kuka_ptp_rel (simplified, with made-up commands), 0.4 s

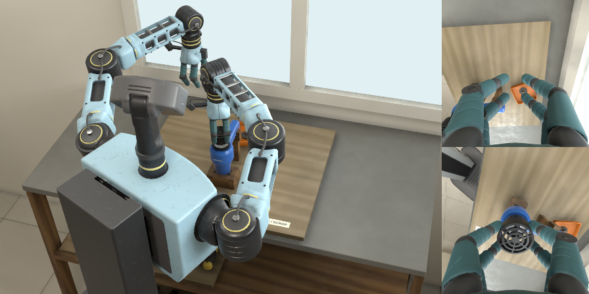R joints 97 -20 -87 51 -86 95 -154, 442 163 216, 0 0 -100, 70 72 0, 39, tips 19 -27 130, 19 28 131, -19 28 131, -19 -28 131. L joints 106 50 -100 65 -82 97 35, 564 378 250, 0 0 -100, 94 35 0, 19, tips 19 17 131, 19 -18 131, -19 -17 131, -19 18 131. Torso joints 692. Base. Camera -607 -861 1444, 54 53 -66, 67 -74 -5

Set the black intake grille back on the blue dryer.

R: PTP_REL {A1 -1.61, A2 0.31, A3 -1.22, A4 0.65, A5 -0.75, A6 -1.48, A7 0.18}
R: GRIP(23.5)
R: SET_index({index_x 0.0, index_y 0.0, index_z -1.0})
R: SET_ring({ring_x 0.0, ring_y 0.0, ring_z -1.0})
L: GRIP(18.4)
